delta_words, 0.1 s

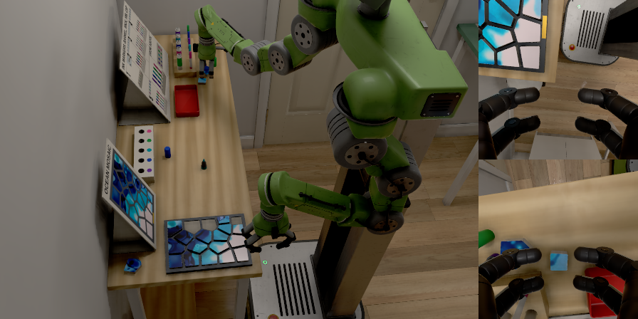R -75 1250 1559, 0 100 0, 1 0 -100, 34, tips 18 -25 131, 18 25 131, -18 24 130, -18 -25 131. L 127 1175 723, 0 100 0, 98 0 21, 40, tips 19 28 131, 18 -28 130, -18 -28 131, -18 28 130. Base. Camera 1302, 3 75 66, 100 -4 0

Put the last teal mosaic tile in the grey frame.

R right 1 down 19 cw 1 open 1t500500500i500500500m500500500r500500500 Li500500500m500500500r500500500 B500500500
